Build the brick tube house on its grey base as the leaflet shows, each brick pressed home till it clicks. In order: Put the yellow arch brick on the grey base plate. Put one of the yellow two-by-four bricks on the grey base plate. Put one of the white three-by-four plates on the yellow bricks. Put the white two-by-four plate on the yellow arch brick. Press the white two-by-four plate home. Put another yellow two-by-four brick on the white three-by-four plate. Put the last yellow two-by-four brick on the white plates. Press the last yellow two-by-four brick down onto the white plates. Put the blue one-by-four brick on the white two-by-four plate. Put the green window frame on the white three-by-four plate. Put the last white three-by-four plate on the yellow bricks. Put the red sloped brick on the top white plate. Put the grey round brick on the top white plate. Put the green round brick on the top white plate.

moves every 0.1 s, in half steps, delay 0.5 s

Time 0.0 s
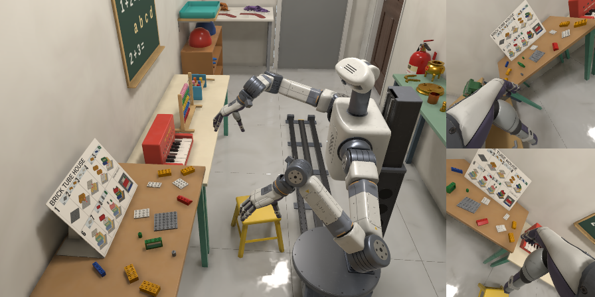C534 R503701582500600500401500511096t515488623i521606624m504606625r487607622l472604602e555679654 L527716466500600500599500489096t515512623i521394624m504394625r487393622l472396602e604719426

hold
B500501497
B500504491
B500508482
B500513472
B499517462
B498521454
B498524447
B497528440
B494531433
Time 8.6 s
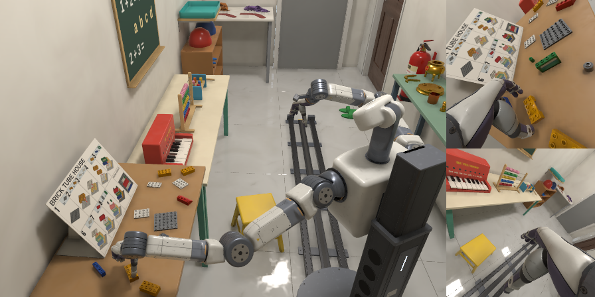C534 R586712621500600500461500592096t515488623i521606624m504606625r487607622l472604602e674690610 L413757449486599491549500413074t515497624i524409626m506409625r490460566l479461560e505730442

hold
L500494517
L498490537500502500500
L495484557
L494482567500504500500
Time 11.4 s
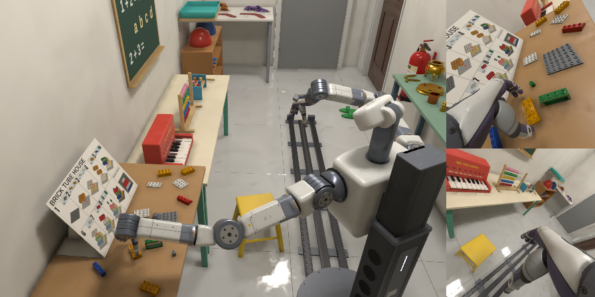C534 R586712621500600500461500592096t515488623i521606624m504606625r487607622l472604602e674690610 L411758473500600500548500412074t515497624i524409626m506409625r490460566l479461560e499723451

L500514500
L500528497
L500536497
L499530499
L500518500
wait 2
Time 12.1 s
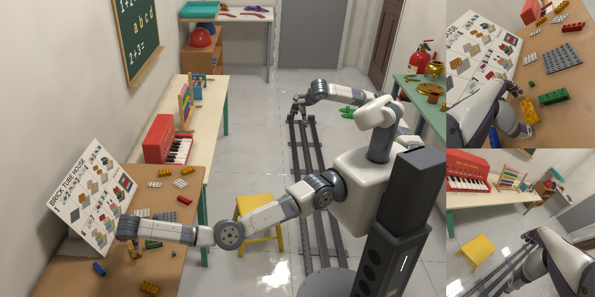C534 R586712621500600500461500592096t515488623i521606624m504606625r487607622l472604602e674690610 L411759473500600500548500412074t515497624i524409626m506409625r490460566l479461560e499724451

L500500500t500494500i500504500m500505500
hold
Lt500494500i500504500m500505500
Lt500495500i500504500m500505500
Lt500495500i500504500m500505500
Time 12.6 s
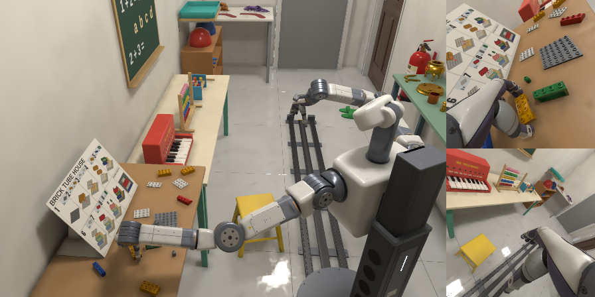C534 R586712621500600500461500592096t515488623i521606624m504606625r487607622l472604602e674690610 L411765473500600500548500412074t515497624i524409626m506409625r490460566l479461560e499726452

Lt499500500i500504500m501500500
Lt500495500i500501500m500502500
Lt501482499i500506500m500508499r500500498l500500498
Lt502470495i499512499m500514497r500500497l501500497
Lt502467493i499515498m500517496r500500497
L500498500i499517498m500518496r500500497l501499497
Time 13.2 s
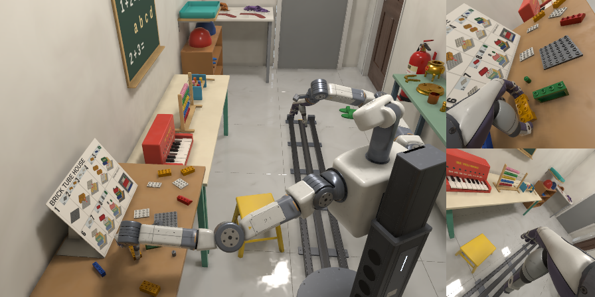C534 R586712621500600500461500592096t515488623i521606624m504606625r487607622l472604602e674690610 L411765473500600500548500412061t515491624i524415626m506415626r490460566l479461560e499726452

L500490500t502468493r500500497
L500480500m499518496r500500497l500500498
L500474500r500500497l500500498
L500474500
L500482500r500499497l500499498
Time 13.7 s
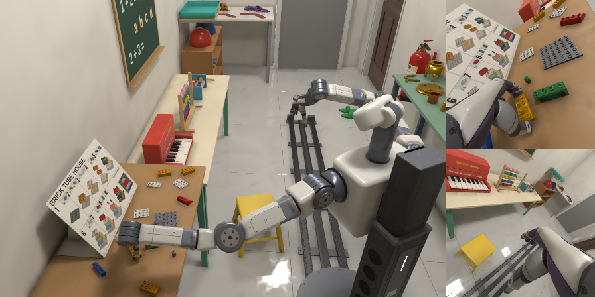C534 R586712621500600500461500592096t515488623i521606624m504606625r487607622l472604602e674690610 L411765473500600500548500412058t515488624i524415625m506415625r490460563l479461557e499726452

hold
hold
Lr499499499l500499499
L500498500
L501484501
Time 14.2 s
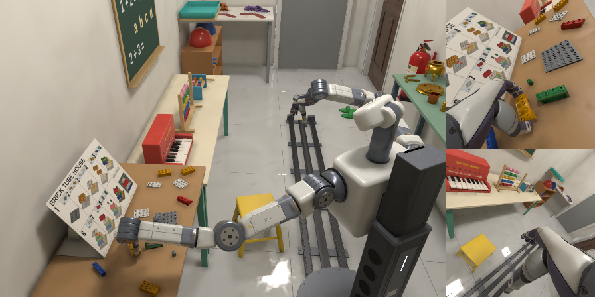C534 R586712621500600500461500592096t515488623i521606624m504606625r487607622l472604602e674690610 L411761473500600500548500412058t515488624i524416625m506416625r490460559l479460553e499725452

L504466507500496500500t503468493r500498499
L513448524500482500500e511514480
L522442544500468500500e519534477
L532456562500452500500
L539478574500442500500
L544494581501438499500
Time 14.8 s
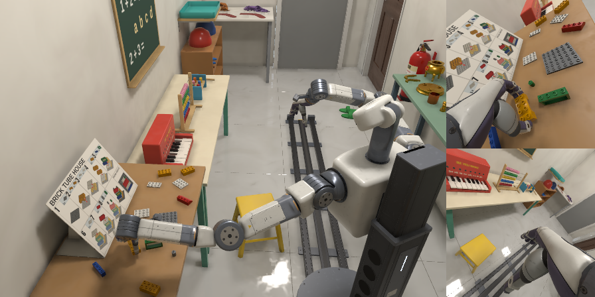C534 R586712621500600500461500592096t515488623i521606624m504606625r487607622l472604602e674690610 L411758473500600500548500412058t515488624i524416625m506416625r490458556l478459551e499724451

L544498584503436500500
L542498583503436500500
L542500586501436499500
L542504586501436499500
L541514581501440499500e476460516
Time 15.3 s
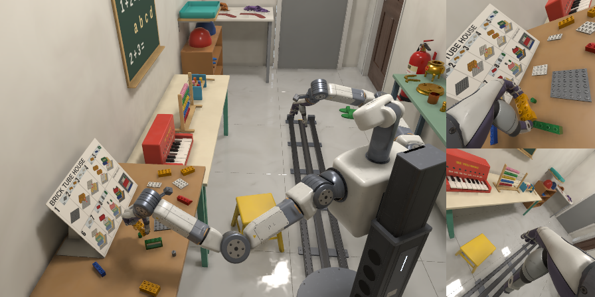C534 R586712621500600500461500592096t515488623i521606624m504606625r487607622l472604602e674690610 L418748487500600499577500437058t516488624i524416625m506416625r490457556l478458551e504733447

L535536567501448499500
L525556549501460499500
L515558528503476500500
L506544511
L503528503501498499500
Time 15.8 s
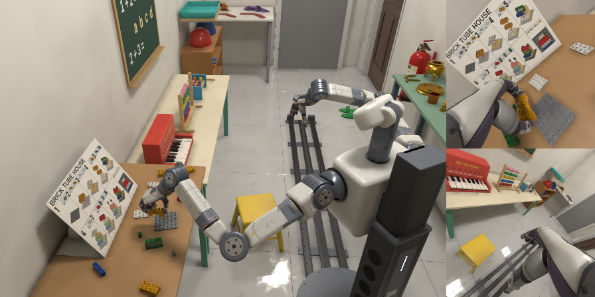C534 R586712621500600500461500592096t515488623i521606624m504606625r487607622l472604602e674690610 L430748509500600500599500488058t516488624i524416625m506416625r490457556l478458551e504736448

L500516500
hold
hold
Lt501468493
hold
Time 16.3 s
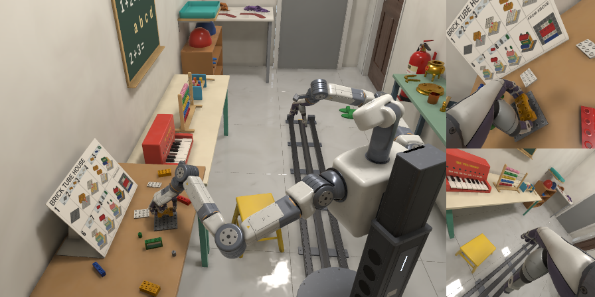C534 R586712621500600500461500592096t515488623i521606624m504606625r487607622l472604602e674690610 L435760518500600501599500513058t516488624i524416625m506416625r490457556l478458551e501732451

hold
L500502497
L499502496499502501500
L499504496
L499504496
L500504497
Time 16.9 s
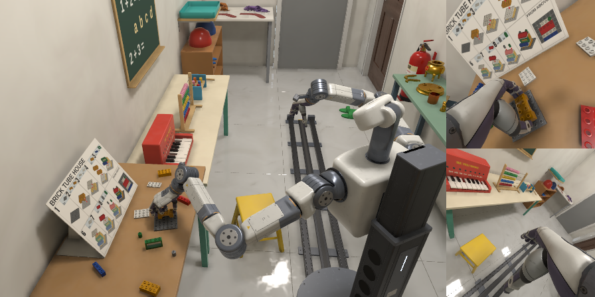C534 R586712621500600500461500592096t515488623i521606624m504606625r487607622l472604602e674690610 L434762518500600501599500513058t516488624i524416625m506416625r490457556l478458551e502732451

L499504499
L499506499
L499506499
hold
hold
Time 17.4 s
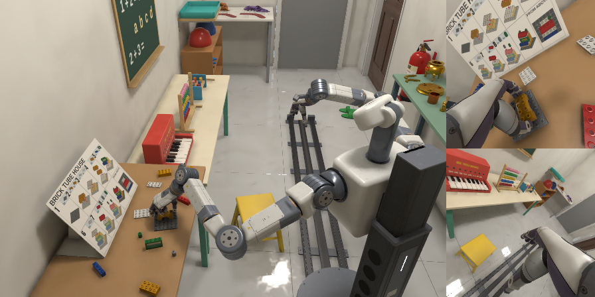C534 R586712621500600500461500592096t515488623i521606624m504606625r487607622l472604602e674690610 L434762517500600500599500512058t516488624i524416625m506416625r490457556l478458551e502733451

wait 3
L500506500
L500508500
L500512500
L500518500
L500522500
L500524500
hold
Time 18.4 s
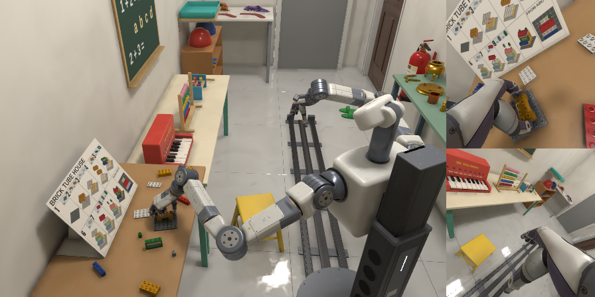C534 R586712621500600500461500592096t515488623i521606624m504606625r487607622l472604602e674690610 L434763517500600500599500512058t516488624i524416625m506416625r490457556l478458551e502734451

hold
hold
hold
hold
L500514500t502466492i498518498m500518496
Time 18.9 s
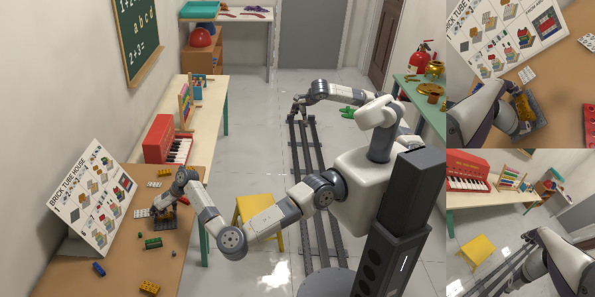C534 R586712621500600500461500592096t515488623i521606624m504606625r487607622l472604602e674690610 L434764517499600501599501512058t515488624i524416625m506416625r490457556l478458551e503734451

L500510500t501473495i499513499m500514497
L500506500t500491499i500505500m500505499
L501502499t500501500i500499500m500499500
L501500499t500503500i500497500m500497500
Lt500505500i500495500m500495500
Lt500509500i500492500m500492500r500502504l500501502
L499496501i500494500r500501503l501502505
L499482501t500503500i500499500m500499500r500502506l500501504
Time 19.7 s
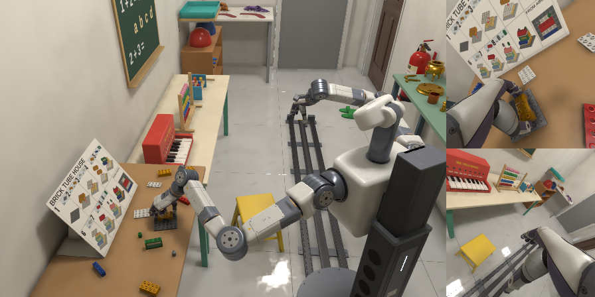C534 R586712621500600500461500592096t515488623i521606624m504606625r487607622l472604602e674690610 L434764517500600501599500512059t515489624i524415625m506415625r490457556l478458551e502734451

L500464497i500502500r500501504e493480499
L501446482500504500500r500500504l500500502
L498440462500508500500r500500502
L498456431500512500500r500500502l500500502
L497482405500516500500r500500502
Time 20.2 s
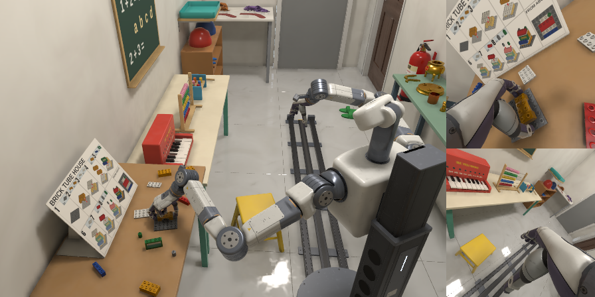C534 R586712621500600500461500592096t515488623i521606624m504606625r487607622l472604602e674690610 L434764517500600500599500512076t515498624i524407625m506407625r490458559l478460554e503734451

L497496388499518499500r500500502l501500501
L497498385499520499500l501500501
L497500385500520500500r500501501e543536464
L497500388500520500500l500501501
L497500388499520501500
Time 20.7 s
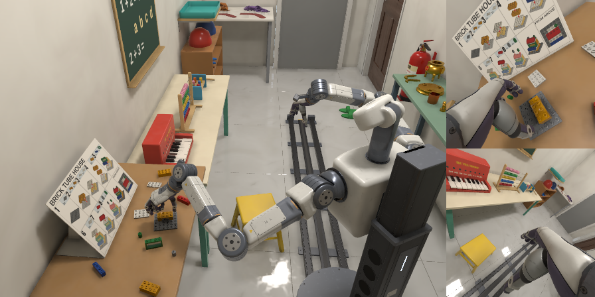C534 R586712621500600500461500592096t515488623i521606624m504606625r487607622l472604602e674690610 L434752509500600501600500507075t515498624i524409625m506408625r490459564l478460557e504735448

L497500388499520501500
L497500388499518501500
L497500388499520499500
L497500388499520499500
L497502391499520501500e510484476
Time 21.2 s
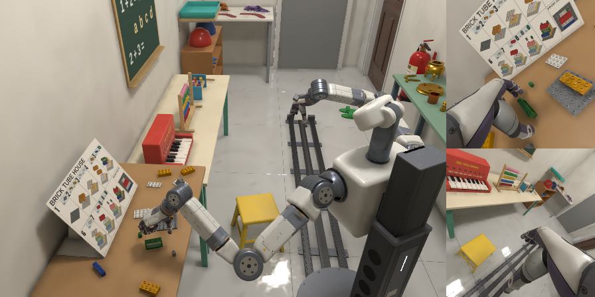C534 R586712621500600500461500592096t515488623i521606624m504606625r487607622l472604602e674690610 L433751480500600501599500490075t515498624i524409625m506408625r490460566l479460559e516747439

L497512405499516501500
L497524419499514499500
L499532452
L498532479499504501500
L499526496
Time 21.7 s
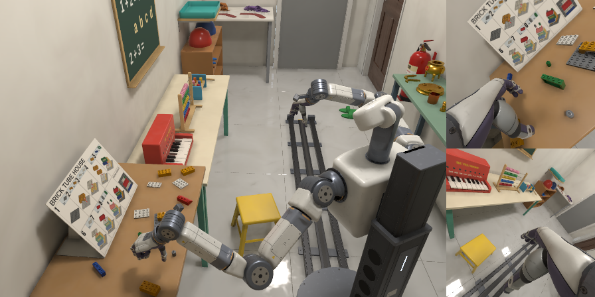C534 R586712621500600500461500592096t515488623i521606624m504606625r487607622l472604602e674690610 L432751450500600501596500472075t515498624i524409625m506408625r490460566l478461559e521749434

L500516500
hold
hold
hold
hold
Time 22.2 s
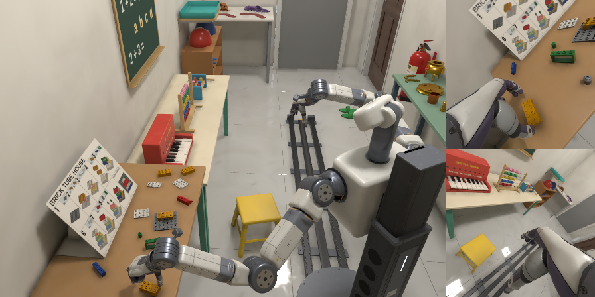C534 R586712621500600500461500592096t515488623i521606624m504606625r487607622l472604602e674690610 L431757433500600500593500462075t515498624i524409625m506408625r490460566l478461559e523747430

hold
L500512500
L501526499
L501532499
L501530501
L501518501
hold
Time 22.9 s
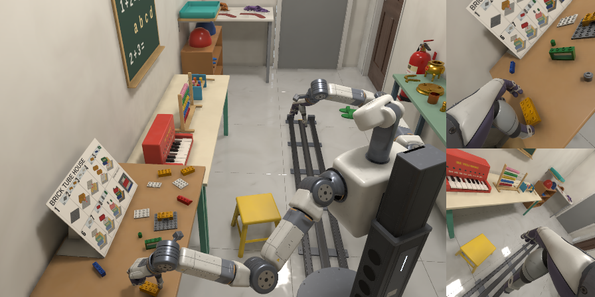C534 R586712621500600500461500592096t515488623i521606624m504606625r487607622l472604602e674690610 L431759433500600500592500462075t515498624i524409625m506408625r490460566l478461559e524749430

hold
L500500500t500494500i500505500m500505500
hold
Lt500494500i500505500m500505500
Lt500495500i500505500m500505500
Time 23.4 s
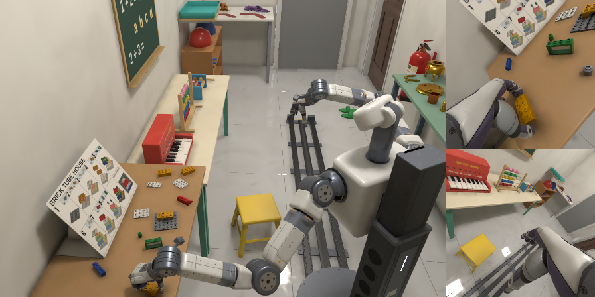C534 R586712621500600500461500592096t515488623i521606624m504606625r487607622l472604602e674690610 L432766433500600500593500462075t515498624i524409625m506408625r490460566l478461559e526752431

Lt500495500i500505500m500505500
Lt499500500i500501500m500505500
Lt500488500i500505500r500500499l501500499
Lt501475497i499511499m500509498r500500497l501500497
Lt502465494i499515499m500514497
Lt502468494i499516499m500515497r500500497l501500497
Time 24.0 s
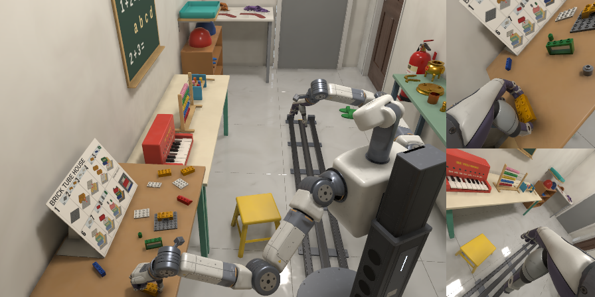C534 R586712621500600500461500592096t515488623i521606624m504606625r487607622l472604602e674690610 L432765433500600500592500462062t515492624i524415625m506415625r490460566l478461559e526752431

L500494500t503467493i499518498m500517496r500500497
L500482500r500500497l501499498
L500468500r500500497l500500498
L500454500
L500444500r500499497l500500498
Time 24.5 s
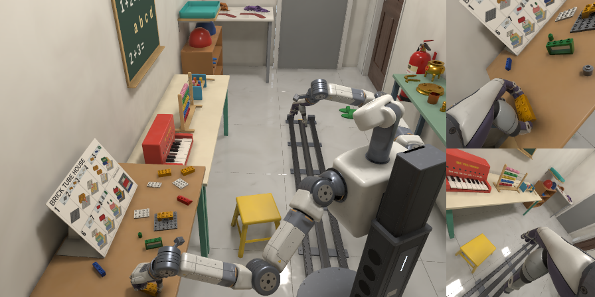C534 R586712621500600500461500592096t515488623i521606624m504606625r487607622l472604602e674690610 L432766433500600500593500462058t515489624i524416625m506416625r490460564l479461557e526752431

L500440500
L500448500
L500460500r499499498l500499499
L500478500
L499490499
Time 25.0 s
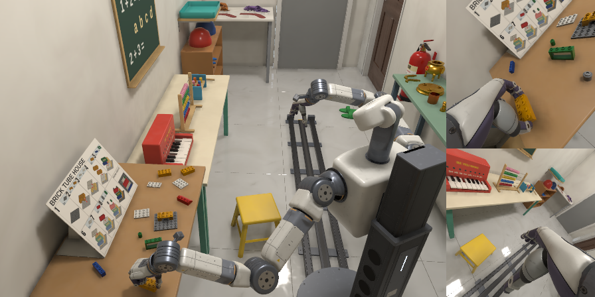C534 R586712621500600500461500592096t515488623i521606624m504606625r487607622l472604602e674690610 L432758433500600500592500462058t515489624i524417626m507416625r490460560l479461554e524749431

Lt503467493r500498499l500499499
L500500500
hold
B502499499
B509495496
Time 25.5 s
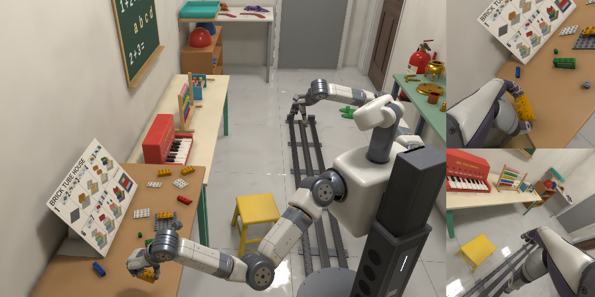C534 R586712621500600500461500592096t515488623i521606624m504606625r487607622l472604602e674690610 L432747433500600500593500462058t515489624i524417626m507416625r490459557l479460552e521743430

B519490492
B529484487
B538480483
B546477479
B553474476
B557472475
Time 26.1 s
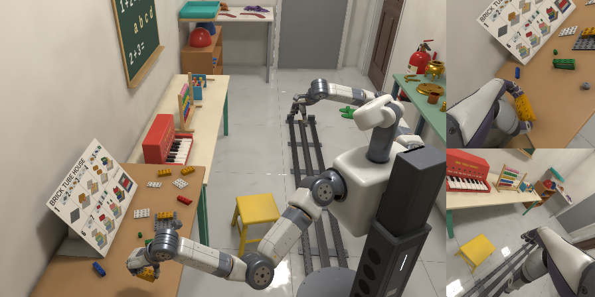C534 R586712622500600500461500592096t515488623i521606624m504606625r487607622l472604602e675690611 L432748435500600500592500462058t515489625i524417626m507416625r490457556l478459551e520743432

Lt504467493i498518498 B560472474
B562473473
B561475473
B559478474
B554481477
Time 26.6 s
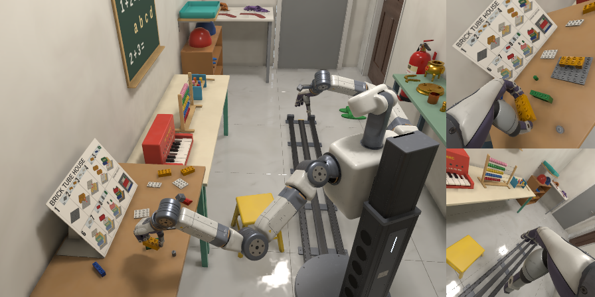C534 R597712649500600500468500595096t515488623i521606624m504606625r487607622l472604602e685690632 L430748473500600500590500455058t515489625i524417626m507416625r490457556l478459551e519743464

B548483480
B541486483
B531491487
B521494491
B510497495
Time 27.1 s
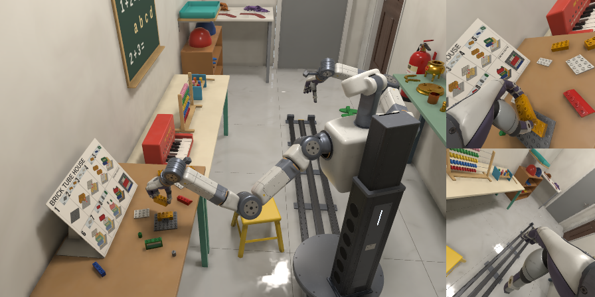C534 R615713688500600500477500597096t515488623i521606624m504606625r487607622l472604602e700690662 L431747529500600500585500447058t517489625i524416626m507417625r490457556l478459551e518743511

hold
hold
hold
Lt501467493m499516497
hold
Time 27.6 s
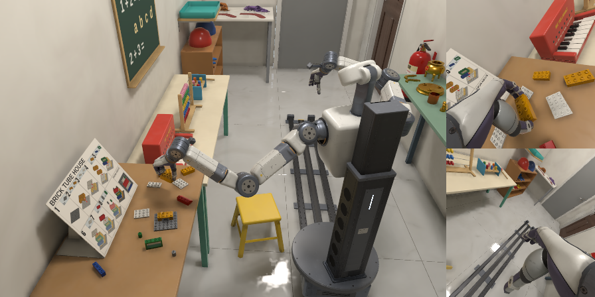C534 R625713710500600500483500598096t515488623i521606624m504606625r487607622l472604602e709690679 L432747562500600499582500442058t517489625i524416626m507417625r490457556l478459551e518743539

hold
hold
L500502483500494500500
L502502463500486500500
L505504438500476500500
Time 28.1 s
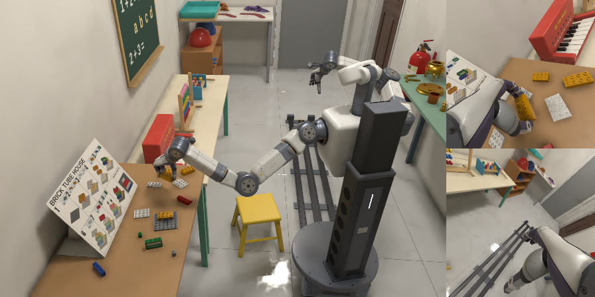C534 R625712710500600500483500599096t515488623i521606624m504606625r487607622l472604602e709690679 L432748563500600500581500442058t517489625i524416626m507417625r490457556l478459551e518743539

L506504416500466500500
L504506401501460499500
L505508394501458499500
L507508390500458500500
L507508390500456500500
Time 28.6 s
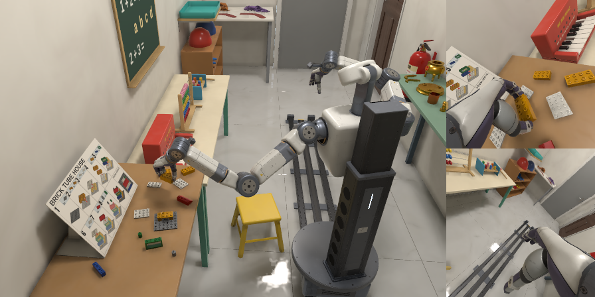C534 R625712710500600500483500599096t515488623i521606624m504606625r487607622l472604602e709690680 L433748560500600500584500446058t516489625i524416626m506417625r490457556l478459551e519744539

L505508388500456500500
L505512394500458500500
L506528414500464500500
L503544439499474501500
L501548467499486501500
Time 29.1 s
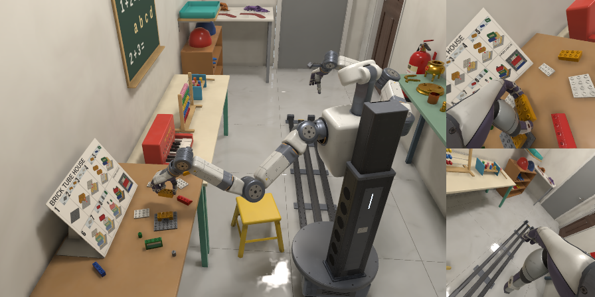C534 R625712710500600500483500599096t515488623i521606624m504606625r487607622l472604602e709690680 L434749534500600501597500477058t516489625i524416626m506417625r490457556l478459551e524746533

L498540490
L499526501499498499500t500467493
L500514503
L500506503
hold
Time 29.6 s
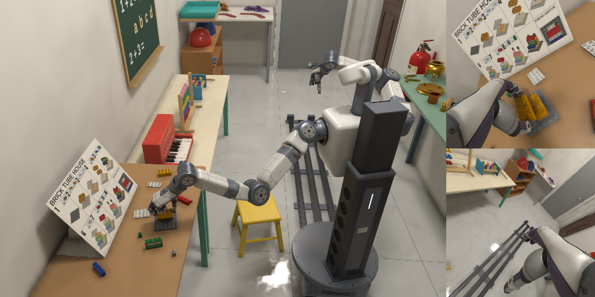C534 R625712710500600500483500599096t515488623i521606624m504606625r487607622l472604602e709690680 L435755510500600502599500511058t516489625i524416626m506417625r490457556l478459551e528747529

hold
hold
hold
L499502501t503467493
L497504503499502501500
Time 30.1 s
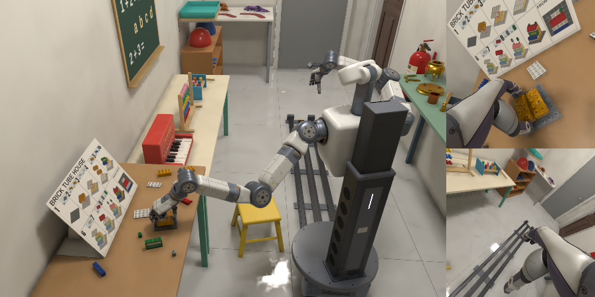C534 R625712710500600500483500599096t515488623i521606624m504606625r487607622l472604602e709690680 L435762509500600501599500514058t514489624i524417626m506416625r490457556l478459551e530750529

L497506503
L499504501
L500504500
L500506500
hold
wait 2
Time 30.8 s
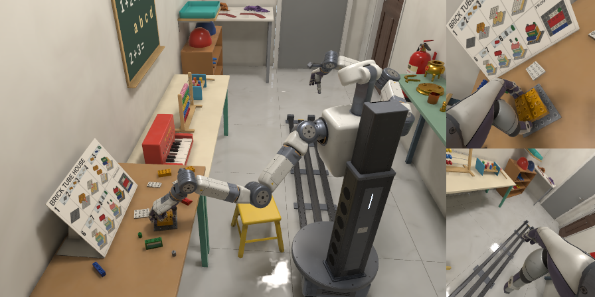C534 R625712710500600500483500599096t515488623i521606624m504606625r487607622l472604602e709690680 L435763509499600501599501513058t515489624i524417626m506416625r490457556l478459551e530750530

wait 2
L500504500t504467493
L500508500
L500512500
L500518500
L500524500
L500528500
L500532500
L499536499t503467493i499517498
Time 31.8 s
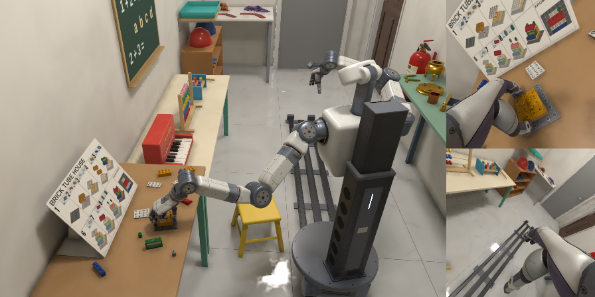C534 R625712710500600500483500599096t515488623i521606624m504606625r487607622l472604602e709690680 L435763509499600501599501513058t515489624i524417626m506416625r490457556l478459551e530750530

L499534499
hold
hold
hold
hold
